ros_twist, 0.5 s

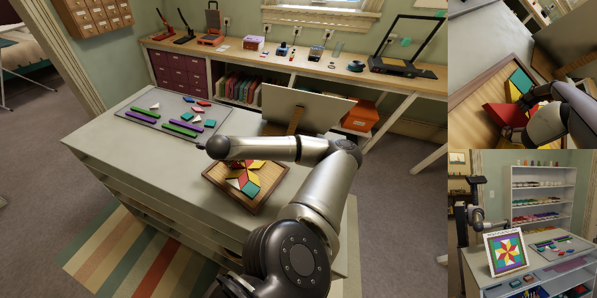R 328 -398 40, 0 0 -100, -3 -100 0, 30, tips 13 18 104, 19 60 105, 6 60 105, -9 36 47. Base. Head -50 47. Camera 101 -64 555, 44 -52 -73, -77 -64 0

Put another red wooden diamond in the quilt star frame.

twist: {linear: {x: -0.001, y: 0.000, z: 0.001}, angular: {x: 0.00, y: 0.00, z: 0.00}}
gripper: {position: 0.035}
thumb: {thumb_x: -0.002, thumb_y: -0.027, thumb_z: 0.004}
index: {index_x: 0.001, index_y: 0.014, index_z: 0.002}
middle: {middle_x: 0.000, middle_y: 0.016, middle_z: 0.004}
ring: {ring_x: 0.000, ring_y: 0.000, ring_z: 0.000}
cmd_vel: {linear: {x: 0.000, y: 0.000}, angular: {z: 0.000}}
head: {pan: 0.00, tilt: 0.00}
